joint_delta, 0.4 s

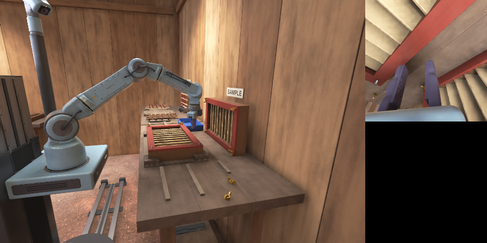R joints -24 51 -20 68 -4 75 15, 679 158 135, 0 0 -100, 53 85 0, 30. Torso joints 498. Base. Camera 403 -790 391, 21 95 -23, 98 -21 0

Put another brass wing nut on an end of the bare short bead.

R582498482517518490497497 B500500500
